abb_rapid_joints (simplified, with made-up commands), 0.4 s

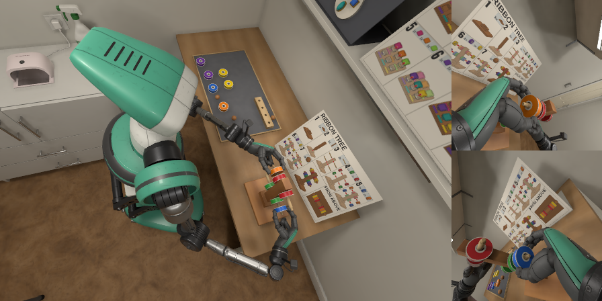R joints 16 24 41 88 101 -94 28, 458 -376 930, 2 100 5, 98 -1 -20, 47, tips 16 15 125, 24 76 126, 6 77 126, -10 42 56, -22 42 50. L joints 45 9 -57 113 9 -39 126, 457 -227 1028, 1 -100 4, -98 0 20, 47, tips 15 -15 124, 24 -77 125, 7 -77 125, -10 -43 56, -22 -42 51. Torso joints 199. Base. Camera 92 -413 1783, 24 37 -90, 94 -30 13
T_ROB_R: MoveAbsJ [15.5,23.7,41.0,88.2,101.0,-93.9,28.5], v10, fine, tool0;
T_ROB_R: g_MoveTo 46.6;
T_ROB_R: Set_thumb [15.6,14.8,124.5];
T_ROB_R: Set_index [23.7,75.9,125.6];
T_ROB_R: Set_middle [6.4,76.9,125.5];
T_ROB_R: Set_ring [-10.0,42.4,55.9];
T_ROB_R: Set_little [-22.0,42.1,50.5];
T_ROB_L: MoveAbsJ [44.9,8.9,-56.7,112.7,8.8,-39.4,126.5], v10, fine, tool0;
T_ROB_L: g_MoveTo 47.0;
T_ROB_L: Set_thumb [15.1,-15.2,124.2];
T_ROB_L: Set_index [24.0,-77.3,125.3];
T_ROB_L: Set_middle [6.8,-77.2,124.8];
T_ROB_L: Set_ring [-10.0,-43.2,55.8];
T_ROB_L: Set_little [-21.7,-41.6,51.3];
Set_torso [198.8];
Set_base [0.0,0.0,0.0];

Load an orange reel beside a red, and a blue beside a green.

T_ROB_R: MoveAbsJ [15.1,22.7,40.4,89.8,100.8,-93.4,29.0], v30, fine, tool0;
T_ROB_R: g_MoveTo 31.9;
T_ROB_R: Set_thumb [15.9,27.4,122.5];
T_ROB_R: Set_index [23.5,69.7,125.0];
T_ROB_R: Set_middle [6.4,70.6,124.2];
T_ROB_R: Set_ring [-10.4,41.9,56.6];
T_ROB_R: Set_little [-21.7,42.1,50.4];
T_ROB_L: MoveAbsJ [45.9,7.5,-57.2,111.1,9.4,-39.6,125.9], v30, fine, tool0;
T_ROB_L: g_MoveTo 32.0;
T_ROB_L: Set_thumb [16.2,-28.4,122.2];
T_ROB_L: Set_index [23.5,-70.2,124.6];
T_ROB_L: Set_middle [6.7,-70.8,123.2];
T_ROB_L: Set_ring [-10.2,-43.5,55.5];
T_ROB_L: Set_little [-21.0,-40.8,52.1];
Set_base [0.0,-0.1,0.0];
